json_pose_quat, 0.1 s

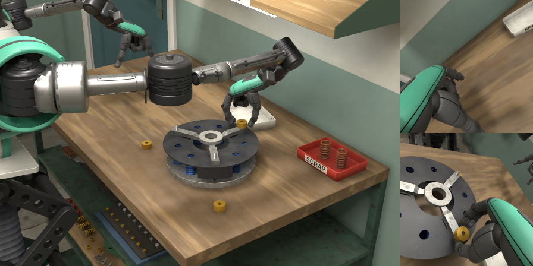R 574 -257 95, -1 0 -100, -57 82 1, 35, tips 15 22 124, 24 72 125, 6 72 125, -10 41 66, -21 39 59. L 486 156 146, 0 -1 -100, -100 0 0, 72, tips 16 13 123, 15 -106 124, 6 -43 74, -10 -40 66, -22 -39 59. Base. Camera -248 -1308 796, 48 73 -48, 83 -55 0
{"right": {"position": [0.574, -0.257, 0.095], "rotation": [0.007, 0.301, -0.954, -0.002], "gripper": 0.035, "thumb": [0.015, 0.022, 0.124], "index": [0.024, 0.072, 0.125], "middle": [0.006, 0.072, 0.125], "ring": [-0.010, 0.041, 0.066], "little": [-0.021, 0.039, 0.059]}, "left": {"position": [0.486, 0.156, 0.146], "rotation": [0.001, 0.708, -0.707, 0.003], "gripper": 0.072, "thumb": [0.016, 0.013, 0.123], "index": [0.015, -0.106, 0.124], "middle": [0.006, -0.043, 0.074], "ring": [-0.010, -0.040, 0.066], "little": [-0.022, -0.039, 0.059]}, "base": [0.000, 0.000, 0.000]}

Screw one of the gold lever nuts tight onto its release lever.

{"right": {"position": [0.574, -0.259, 0.095], "rotation": [0.007, 0.300, -0.954, 0.002], "thumb": [0.014, 0.021, 0.124], "ring": [-0.010, 0.041, 0.065]}, "left": {"position": [0.485, 0.155, 0.146], "index": [0.016, -0.106, 0.124], "ring": [-0.010, -0.041, 0.066]}}
